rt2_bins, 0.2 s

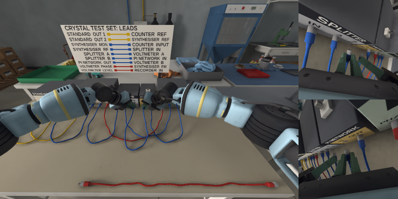R 687 26 48, 42 51 -75, -1 -82 -57, 13. L 688 94 50, 41 -52 -75, -1 -83 56, 13. Base. Head 0 37. Camera 226 0 445, 80 0 -60, 0 -100 0

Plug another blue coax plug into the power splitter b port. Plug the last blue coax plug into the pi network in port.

0 135 127 127 128 128 128 255 135 129 127 128 128 128 254 128 128 128 128 128
